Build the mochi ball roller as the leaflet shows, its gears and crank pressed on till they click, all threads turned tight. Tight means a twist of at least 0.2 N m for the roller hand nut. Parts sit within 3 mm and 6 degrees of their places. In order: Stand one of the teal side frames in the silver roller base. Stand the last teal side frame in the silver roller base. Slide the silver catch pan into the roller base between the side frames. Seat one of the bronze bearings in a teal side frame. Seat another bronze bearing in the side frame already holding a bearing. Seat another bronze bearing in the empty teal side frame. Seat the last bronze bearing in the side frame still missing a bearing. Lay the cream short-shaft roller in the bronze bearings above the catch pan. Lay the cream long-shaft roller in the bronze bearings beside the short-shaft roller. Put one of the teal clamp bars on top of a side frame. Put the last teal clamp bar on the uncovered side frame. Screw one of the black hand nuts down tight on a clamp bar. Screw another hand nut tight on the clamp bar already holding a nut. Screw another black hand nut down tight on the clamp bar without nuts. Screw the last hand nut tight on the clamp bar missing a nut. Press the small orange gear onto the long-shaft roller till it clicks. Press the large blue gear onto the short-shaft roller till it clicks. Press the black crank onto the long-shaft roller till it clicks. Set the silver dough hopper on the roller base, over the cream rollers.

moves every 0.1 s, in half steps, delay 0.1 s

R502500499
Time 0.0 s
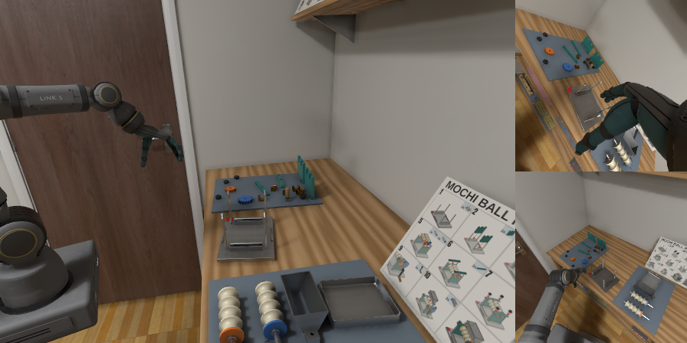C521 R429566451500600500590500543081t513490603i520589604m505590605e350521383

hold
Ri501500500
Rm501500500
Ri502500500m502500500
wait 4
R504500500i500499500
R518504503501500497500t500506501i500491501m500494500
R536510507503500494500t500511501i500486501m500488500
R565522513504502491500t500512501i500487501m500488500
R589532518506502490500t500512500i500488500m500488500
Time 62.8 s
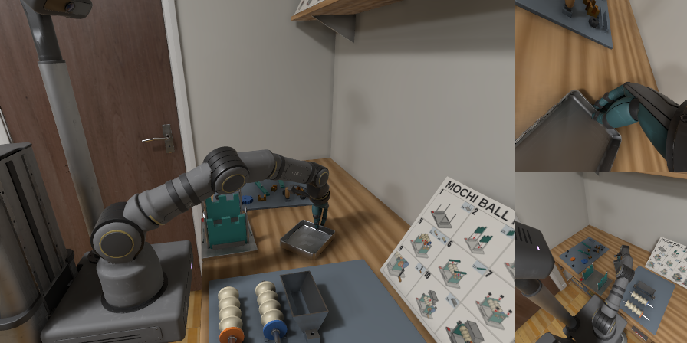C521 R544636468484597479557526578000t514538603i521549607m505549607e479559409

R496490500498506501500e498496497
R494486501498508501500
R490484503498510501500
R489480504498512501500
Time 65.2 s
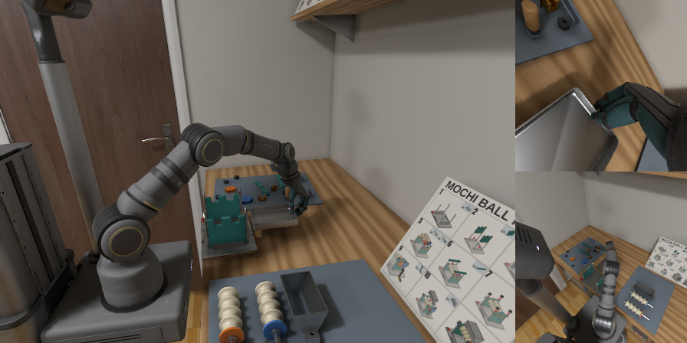C521 R525626477468593485592535517000t515537603i521549607m505548607e465548423

hold
hold
hold
hold
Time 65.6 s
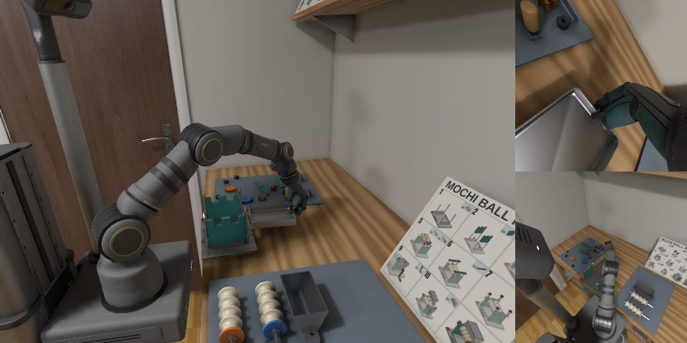C521 R524626478467593485593535515000t515537603i521549607m505548607e464548424

R498498497499498503500
R497500495499494505500
R497500495500492507500
R497500495498490508500
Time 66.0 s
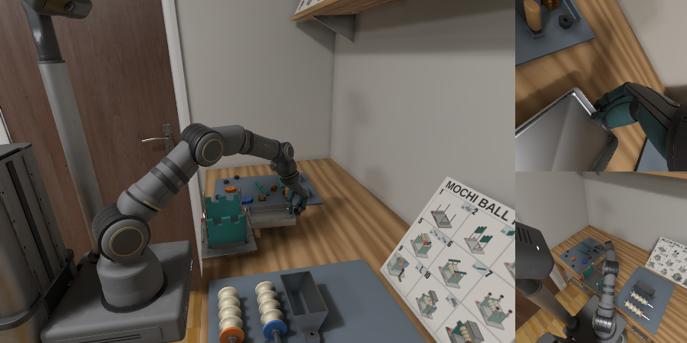C521 R524627477466593484591537518000t515537603i521549607m505548607e465548423

R495500496498490508500
R495500496499492505500
R497500495499494505500
hold
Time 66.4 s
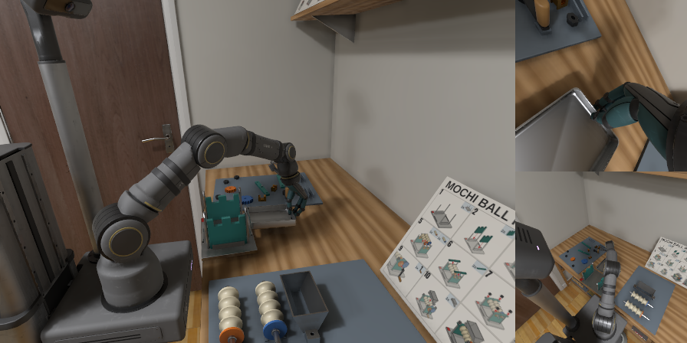C521 R523627477463591481589540522000t515537603i521549607m505548607e466549423

hold
hold
hold
R496498498
R491498496502502499500
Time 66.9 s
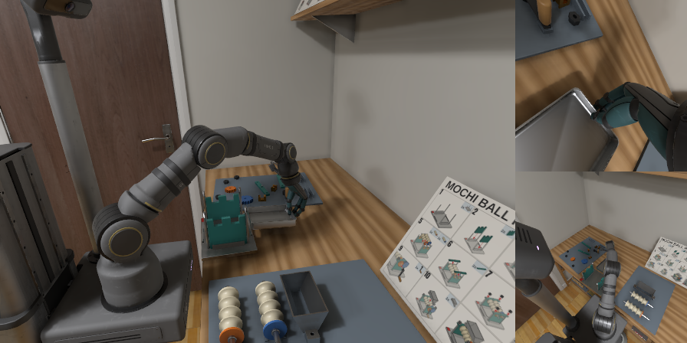C521 R523627476463591480588541523000t515537603i521549607m505548607e466549423

R488496495
R486496496
R486498496
R486498496
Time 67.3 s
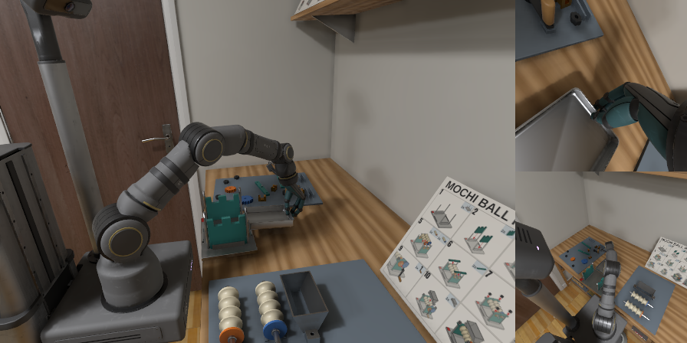C521 R520627476463591481589540522000t515537603i521550607m505548607e465547422

R488498495
R488498495
R486498496
R486498496
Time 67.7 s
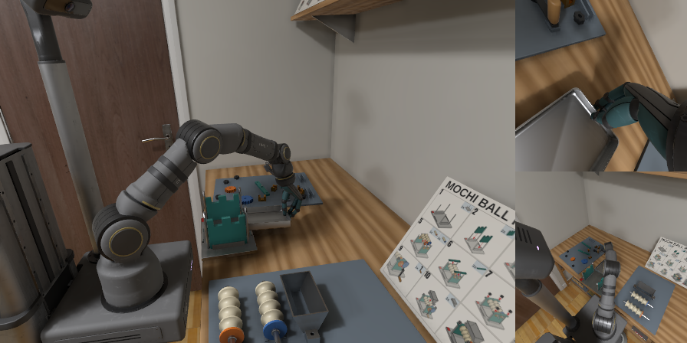C521 R518627476463591481589540522000t515537603i521550607m505548607e463545422

R486498496
R488498495
R491498496
hold
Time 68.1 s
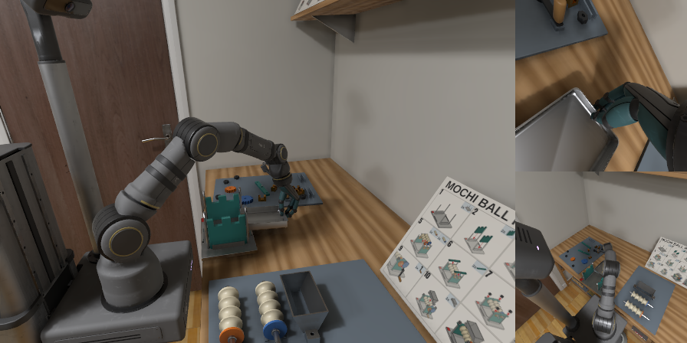C521 R516627475463591481589540522000t515537603i521550607m505548607e462543421

hold
hold
R491498496
R481498495499500503500
R467498491
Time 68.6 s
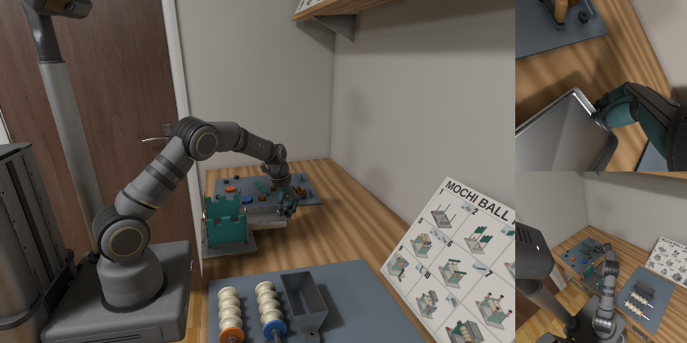C521 R515627475463591481589540522000t515537603i521550607m505548607e461542421

R457498490
R446498487499498503500
R439498487
R437500488500500504500
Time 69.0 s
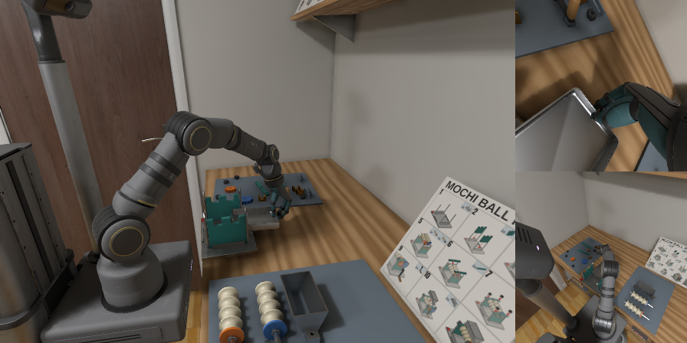C521 R506627474462591481588541522000t515537603i521550607m505548607e457537419

R437500488
R439500487500500504500
R442500487
R447498489498500504500
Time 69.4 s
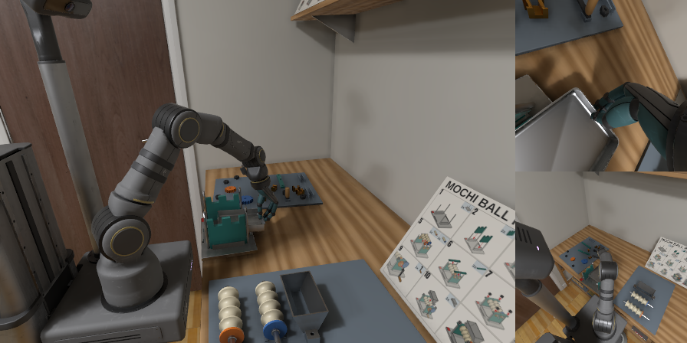C521 R495627472461590481588543522000t515537603i521550607m505548607e451533417

R456498491
R465498492
R478500494
R488498495
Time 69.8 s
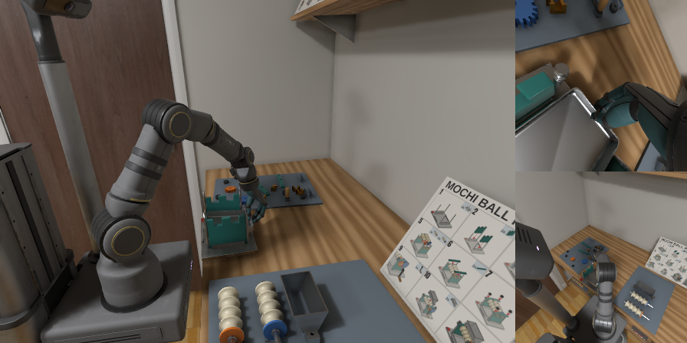C521 R487627470460590480587543522000t515537603i521550607m505548607e448530416

hold
hold
R502498499501500502500
hold
